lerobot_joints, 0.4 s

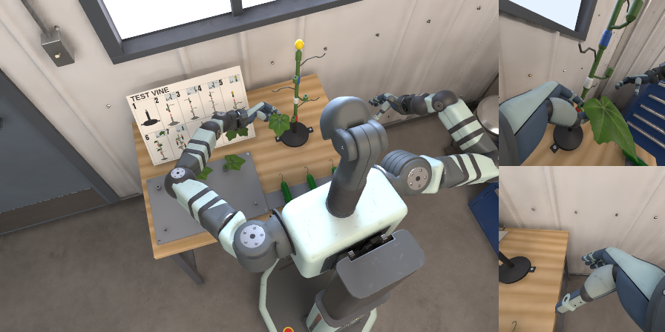R joints 137 117 52 122 62 9 -35, 391 -388 905, 20 62 -76, 82 -53 -22, 81, tips 13 -10 103, 18 89 104, 3 90 105, -11 90 102. L joints 79 26 82 75 14 -39 -38, 500 -69 943, -62 -68 -39, -74 67 -1, 0, tips 12 -31 105, 13 -51 105, 5 -37 56, -8 -31 52. Torso joints 720. Base. Camera -189 280 2091, 44 -14 -89, -43 -90 -7
{"right_j1.pos": 137.3, "right_j2.pos": 117.5, "right_j3.pos": 51.6, "right_j4.pos": 122.3, "right_j5.pos": 62.0, "right_j6.pos": 9.5, "right_j7.pos": -35.2, "right_grip.pos": 100, "right_thumb_x.pos": 12.6, "right_thumb_y.pos": -10.4, "right_thumb_z.pos": 103.3, "right_index_x.pos": 17.8, "right_index_y.pos": 89.0, "right_index_z.pos": 104.3, "right_middle_x.pos": 3.3, "right_middle_y.pos": 89.6, "right_middle_z.pos": 105.3, "right_ring_x.pos": -10.5, "right_ring_y.pos": 89.9, "right_ring_z.pos": 102.2, "left_j1.pos": 79.1, "left_j2.pos": 26.2, "left_j3.pos": 81.8, "left_j4.pos": 75.2, "left_j5.pos": 13.5, "left_j6.pos": -38.8, "left_j7.pos": -38.4, "left_grip.pos": 0, "left_thumb_x.pos": 12.5, "left_thumb_y.pos": -31.4, "left_thumb_z.pos": 104.7, "left_index_x.pos": 12.9, "left_index_y.pos": -51.3, "left_index_z.pos": 105.4, "left_middle_x.pos": 4.9, "left_middle_y.pos": -37.3, "left_middle_z.pos": 55.5, "left_ring_x.pos": -8.1, "left_ring_y.pos": -31.5, "left_ring_z.pos": 52.3, "t1.pos": 719.7, "forward.pos": 0.0, "left.pos": 0.0, "turn_left.pos": 0.0}

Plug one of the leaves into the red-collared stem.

{"right_j1.pos": 137.3, "right_j2.pos": 117.5, "right_j3.pos": 51.7, "right_j4.pos": 122.6, "right_j5.pos": 62.1, "right_j6.pos": 9.6, "right_j7.pos": -35.0, "right_grip.pos": 100, "right_thumb_x.pos": 12.5, "right_thumb_y.pos": -10.3, "right_thumb_z.pos": 103.3, "right_index_x.pos": 17.8, "right_index_y.pos": 89.0, "right_index_z.pos": 104.3, "right_middle_x.pos": 3.3, "right_middle_y.pos": 89.6, "right_middle_z.pos": 105.3, "right_ring_x.pos": -10.6, "right_ring_y.pos": 89.9, "right_ring_z.pos": 102.2, "left_j1.pos": 79.5, "left_j2.pos": 12.9, "left_j3.pos": 79.5, "left_j4.pos": 58.7, "left_j5.pos": 12.9, "left_j6.pos": -51.0, "left_j7.pos": -39.2, "left_grip.pos": 0, "left_thumb_x.pos": 13.7, "left_thumb_y.pos": -41.9, "left_thumb_z.pos": 101.4, "left_index_x.pos": 15.1, "left_index_y.pos": -40.5, "left_index_z.pos": 101.6, "left_middle_x.pos": 4.9, "left_middle_y.pos": -37.3, "left_middle_z.pos": 55.3, "left_ring_x.pos": -8.1, "left_ring_y.pos": -31.5, "left_ring_z.pos": 52.4, "t1.pos": 719.7, "forward.pos": -0.1, "left.pos": -0.1, "turn_left.pos": 0.0}
